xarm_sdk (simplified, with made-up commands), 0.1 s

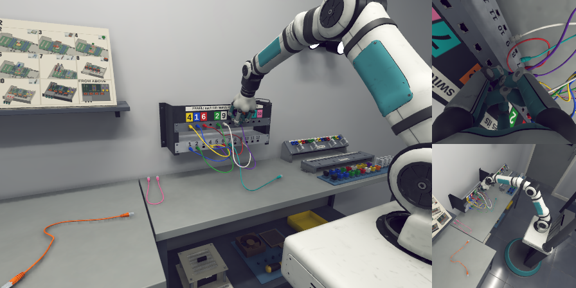R 800 -69 1125, 48 -8 -87, -6 99 -12, 2, tips 0 -1 143, -14 5 115, 8 13 139, -7 8 136, 20 7 90. Base. Camera -78 449 1308, 87 -40 -27, -41 -91 2
arm.set_servo_cartesian([799.8, -69.3, 1125.3, -172.1, 28.1, -172.6])
arm.set_gripper_position(9)
arm.move_thumb(0.0, -1.3, 142.8)
arm.move_index(-14.2, 4.6, 114.7)
arm.move_middle(8.1, 12.8, 139.4)
arm.move_ring(-6.7, 7.6, 136.0)
arm.move_little(20.4, 7.4, 89.8)
base.move(0.0, 0.0, 0.0)

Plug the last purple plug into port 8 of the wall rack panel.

arm.set_servo_cartesian([798.3, -69.1, 1124.6, -172.2, 27.9, -172.6])
arm.set_gripper_position(0)
arm.move_thumb(0.0, 12.5, 131.7)
arm.move_index(-18.6, 5.9, 107.3)
arm.move_middle(1.5, 3.9, 133.3)
arm.move_ring(-3.2, 2.6, 131.9)
arm.move_little(19.7, 6.6, 93.4)
base.move(0.2, 0.0, 0.0)
